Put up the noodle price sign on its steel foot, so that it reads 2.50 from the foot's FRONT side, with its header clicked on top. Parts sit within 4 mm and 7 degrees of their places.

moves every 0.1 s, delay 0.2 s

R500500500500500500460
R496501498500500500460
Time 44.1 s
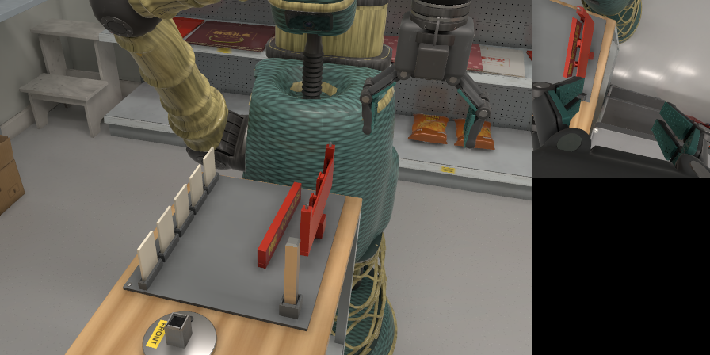C534 R546586404501600500596499472112e445559460

R489502494500500500460
R478503488500500500460
R467505483500500500469
R460507480
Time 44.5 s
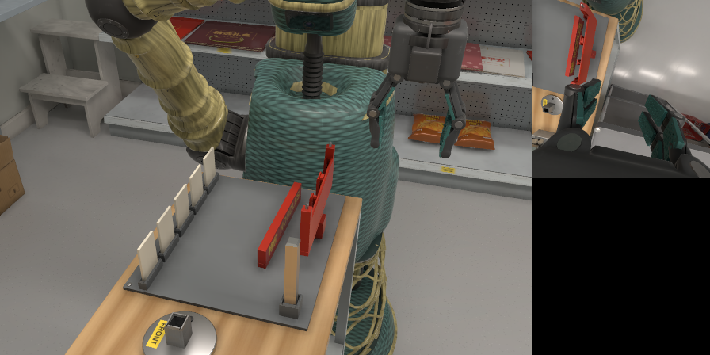C534 R543587402501600500596499472061e443560460

R456508477
R456508477
R456508478e474510500
R459510479
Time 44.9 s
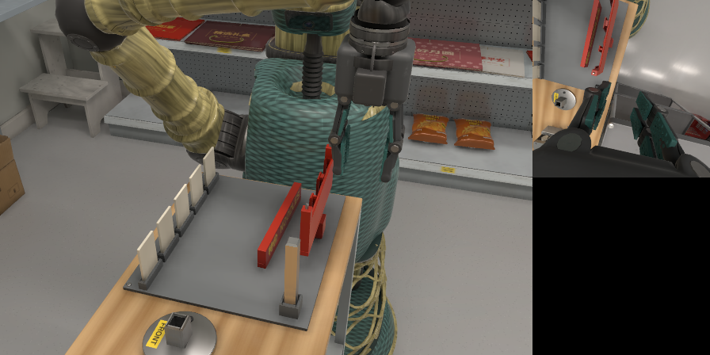C534 R525590393501600500596499472045e432564458

R463513481
R473518485
R484521491
R493520497
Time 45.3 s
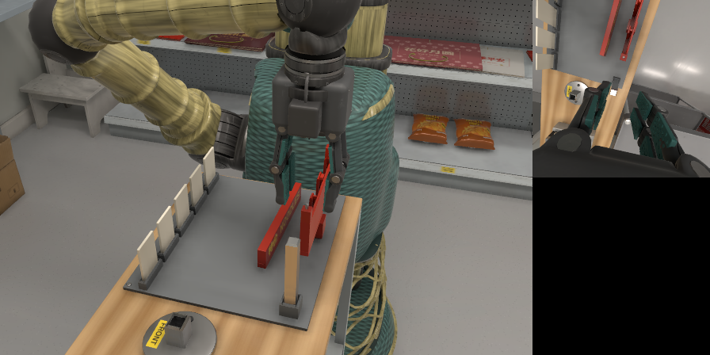C534 R508595384501600500596499472045e420569458

R498516499
R500509500
R501503501
hold
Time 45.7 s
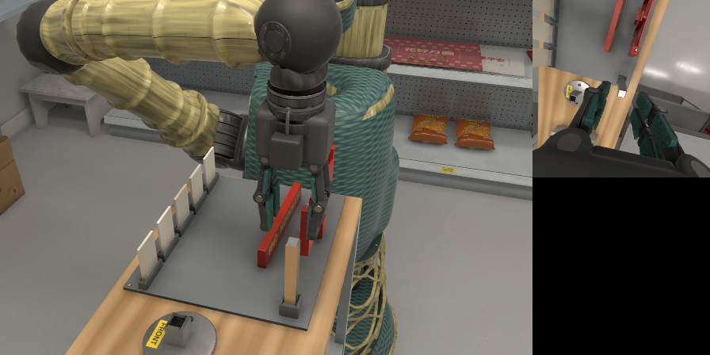C534 R505603382501600500596499472045e415573457

hold
R500501500
R501509500
R501519500
R501527499
